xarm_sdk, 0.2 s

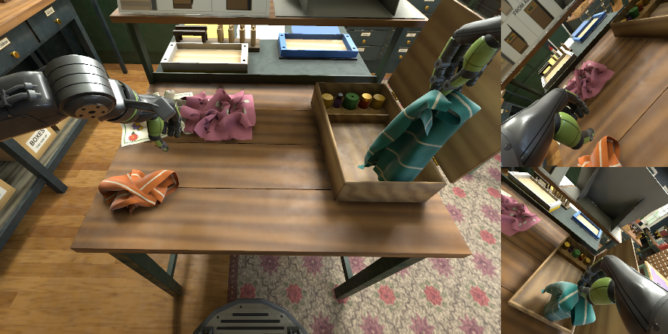R 453 -324 291, 1 0 -100, 100 -1 1, 0, tips 16 43 124, 22 55 125, 3 51 124, -13 49 122, -28 50 109. L 468 192 147, 1 0 -100, -96 27 -1, 29, tips 15 -25 124, 21 -69 125, 4 -69 125, -13 -69 122, -27 -71 109. Base. Head 0 52. Camera 98 13 521, 61 -1 -79, 0 -100 1
right.set_servo_cartesian([452.6, -324.3, 291.0, 179.6, 0.2, 89.5])
right.set_gripper_position(0)
right.move_thumb(15.7, 43.5, 124.0)
right.move_index(21.7, 55.2, 125.3)
right.move_middle(3.3, 51.2, 124.5)
right.move_ring(-12.6, 48.7, 121.8)
right.move_little(-27.9, 50.5, 109.3)
left.set_servo_cartesian([468.3, 192.1, 146.5, -179.5, 0.4, -105.8])
left.set_gripper_position(255)
left.move_thumb(15.0, -24.9, 124.1)
left.move_index(21.2, -68.6, 125.0)
left.move_middle(3.9, -68.8, 125.3)
left.move_ring(-12.8, -68.6, 121.9)
left.move_little(-27.5, -70.9, 108.8)
base.move(0.0, 0.0, 0.0)
head.move(0.0, 51.9)

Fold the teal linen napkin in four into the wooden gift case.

right.set_servo_cartesian([452.6, -324.1, 291.2, 179.6, 0.2, 89.5])
right.move_thumb(18.8, 71.1, 109.0)
right.move_index(19.9, 38.9, 118.1)
right.move_middle(4.7, 44.6, 120.7)
right.move_ring(-12.5, 49.2, 121.1)
right.move_little(-27.8, 50.5, 109.3)
left.set_servo_cartesian([468.4, 192.0, 146.5, -179.5, 0.4, -105.8])
left.set_gripper_position(258)
left.move_thumb(14.7, -24.2, 124.4)
left.move_index(20.9, -69.4, 125.9)
left.move_middle(3.8, -68.3, 125.5)
left.move_ring(-12.2, -68.3, 122.0)
left.move_little(-27.4, -71.0, 108.8)
base.move(-0.1, 0.0, 0.0)
